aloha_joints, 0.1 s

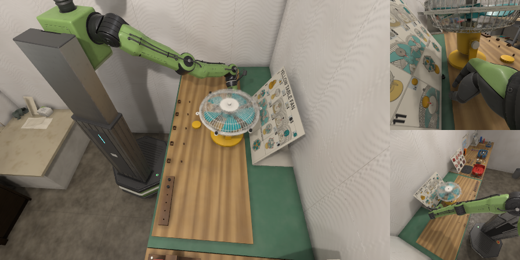R joints 24 48 27 -88 166, 236 -724 33, -9 -57 -82, -99 16 0, 5, tips 15 33 124, 16 61 126, 7 44 74, -10 40 66. Torso joints 809. Base. Camera -583 -811 887, 55 26 -79, 35 -93 -7
[0.420, 0.833, 0.478, -1.541, 2.899, 0.05, 0.015, 0.033, 0.124, 0.016, 0.061, 0.126, 0.007, 0.044, 0.074, -0.010, 0.040, 0.066, 0.809, 0.000, 0.000, 0.000]

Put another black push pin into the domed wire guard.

[0.420, 0.833, 0.475, -1.536, 2.899, 0.05, 0.016, 0.032, 0.125, 0.016, 0.061, 0.126, 0.007, 0.044, 0.074, -0.010, 0.040, 0.066, 0.815, 0.000, 0.000, 0.000]
